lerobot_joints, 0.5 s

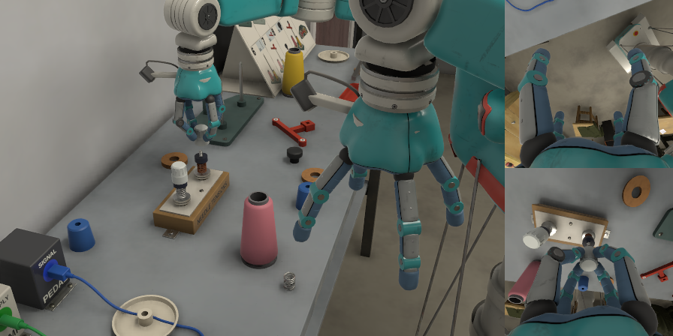R joints 93 40 -72 62 94 -95 -168, 591 -192 132, -1 0 -100, -87 -49 1, 21, tips 0 -17 123, 17 0 123, 0 17 123, -17 0 123. L joints 108 76 -75 98 -65 103 -41, 445 304 283, 0 0 -100, 0 -100 0, 126, tips 0 73 123, 73 0 123, 0 -73 123, -73 0 123. Torso joints 338. Base. Camera 612 698 599, -11 -84 -52, -99 13 -1
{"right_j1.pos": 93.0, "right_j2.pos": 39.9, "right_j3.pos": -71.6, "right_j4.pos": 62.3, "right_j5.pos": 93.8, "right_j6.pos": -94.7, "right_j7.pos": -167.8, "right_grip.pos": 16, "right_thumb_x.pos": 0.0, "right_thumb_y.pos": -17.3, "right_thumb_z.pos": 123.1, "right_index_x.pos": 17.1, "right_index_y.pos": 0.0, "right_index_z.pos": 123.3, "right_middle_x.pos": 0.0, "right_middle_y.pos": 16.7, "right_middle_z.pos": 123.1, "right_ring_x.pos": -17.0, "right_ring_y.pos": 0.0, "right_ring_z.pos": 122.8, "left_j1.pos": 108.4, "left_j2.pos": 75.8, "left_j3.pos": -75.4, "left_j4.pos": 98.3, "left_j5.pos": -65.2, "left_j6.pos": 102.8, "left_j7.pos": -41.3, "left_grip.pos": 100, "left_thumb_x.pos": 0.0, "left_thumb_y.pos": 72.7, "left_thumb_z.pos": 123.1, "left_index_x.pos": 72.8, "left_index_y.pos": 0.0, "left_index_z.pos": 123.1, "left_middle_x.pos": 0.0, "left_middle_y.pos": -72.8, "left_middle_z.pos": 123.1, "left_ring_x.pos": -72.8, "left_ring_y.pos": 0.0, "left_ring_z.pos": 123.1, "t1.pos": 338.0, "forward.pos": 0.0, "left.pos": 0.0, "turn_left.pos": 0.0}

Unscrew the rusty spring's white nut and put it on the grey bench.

{"right_j1.pos": 89.9, "right_j2.pos": 50.1, "right_j3.pos": -70.9, "right_j4.pos": 89.5, "right_j5.pos": 95.8, "right_j6.pos": -92.8, "right_j7.pos": -151.1, "right_grip.pos": 4, "right_thumb_x.pos": 0.0, "right_thumb_y.pos": -4.1, "right_thumb_z.pos": 116.8, "right_index_x.pos": -3.4, "right_index_y.pos": 0.0, "right_index_z.pos": 112.2, "right_middle_x.pos": 1.0, "right_middle_y.pos": -3.3, "right_middle_z.pos": 112.1, "right_ring_x.pos": 1.6, "right_ring_y.pos": 0.0, "right_ring_z.pos": 112.7, "left_j1.pos": 108.3, "left_j2.pos": 75.7, "left_j3.pos": -75.5, "left_j4.pos": 98.2, "left_j5.pos": -65.2, "left_j6.pos": 102.7, "left_j7.pos": -41.4, "left_grip.pos": 100, "left_thumb_x.pos": 0.0, "left_thumb_y.pos": 72.7, "left_thumb_z.pos": 123.1, "left_index_x.pos": 72.8, "left_index_y.pos": 0.0, "left_index_z.pos": 123.1, "left_middle_x.pos": 0.0, "left_middle_y.pos": -72.8, "left_middle_z.pos": 123.1, "left_ring_x.pos": -72.8, "left_ring_y.pos": 0.0, "left_ring_z.pos": 123.1, "t1.pos": 338.2, "forward.pos": -0.1, "left.pos": 0.0, "turn_left.pos": 0.0}
